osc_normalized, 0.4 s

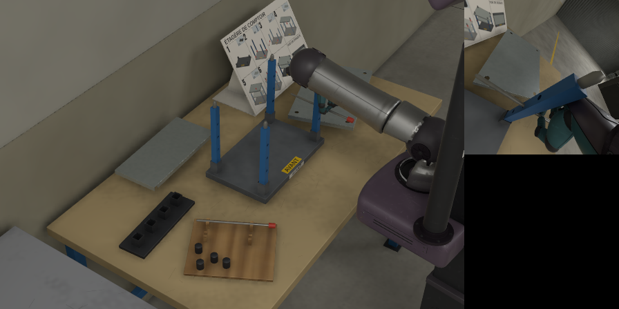R 569 -312 154, -9 0 -100, 4 -100 0, 0, tips 17 36 106, 19 52 108, 7 43 64, -9 40 58, -20 38 54. Base. Camera -531 1310 1564, 53 -56 -63, -73 -69 0

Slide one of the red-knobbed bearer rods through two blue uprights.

[0.000, 0.000, 0.000, 0.000, 0.000, 0.000, 0.87, -0.006, -0.076, 0.011, -0.011, 0.084, 0.011, 0.000, 0.000, 0.006, 0.000, -0.001, 0.007, -0.003, -0.004, 0.007, 0.000, 0.000, 0.000]
